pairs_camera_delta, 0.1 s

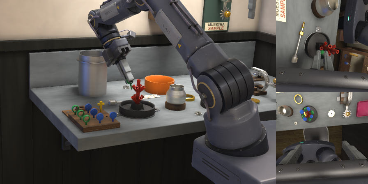R 404 -245 1451, -5 95 29, 88 -9 46, 110. L -30 -44 1487, 42 89 -18, 41 -36 -84, 8. Base. Camera 499, 6 -95 -29

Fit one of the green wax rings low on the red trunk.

R: position x=+0 y=+0 z=+0 | L: position x=+8 y=+11 z=+3 rotation rx=-1.7 ry=+0.2 rz=-1.0 grip=-8
